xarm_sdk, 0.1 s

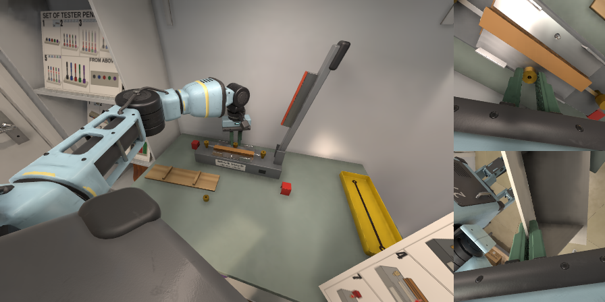R 353 -311 281, -41 28 -87, 72 -49 -50, 3. L 633 347 90, 1 -1 -100, -66 75 -1, 20. Base. Head 37 39. Camera 173 51 485, 62 46 -63, 60 -80 0
right.set_servo_cartesian([353.1, -311.5, 281.1, -150.1, 0.1, 55.9])
right.set_gripper_position(21)
left.set_servo_cartesian([633.0, 346.9, 90.5, -179.2, 0.1, -138.4])
left.set_gripper_position(158)
base.move(0.0, 0.0, 0.0)
head.move(36.7, 39.0)

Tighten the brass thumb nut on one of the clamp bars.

right.set_servo_cartesian([352.5, -311.3, 282.0, -149.8, 0.1, 55.9])
right.set_gripper_position(2)
left.set_servo_cartesian([632.1, 347.8, 90.5, -179.3, 0.6, -165.9])
left.set_gripper_position(3)
base.move(0.0, 0.1, 0.0)
head.move(36.6, 39.0)
